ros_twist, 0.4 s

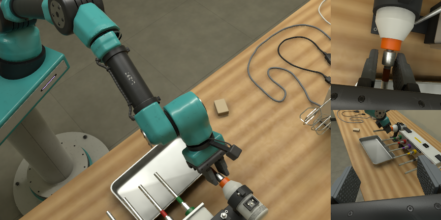R 486 -303 289, 74 64 -21, 68 -67 31, 94. L 887 18 93, 50 -21 -84, -33 -94 3, 27. Camera 1069 -340 978, -37 43 -82, 85 51 -11

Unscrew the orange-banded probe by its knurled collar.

right_twist: {linear: {x: 0.000, y: 0.000, z: 0.000}, angular: {x: 0.00, y: 0.00, z: 0.00}}
right_gripper: {position: 0.094}
left_twist: {linear: {x: 0.000, y: 0.002, z: 0.000}, angular: {x: 0.85, y: -0.31, z: -0.01}}
left_gripper: {position: 0.027}
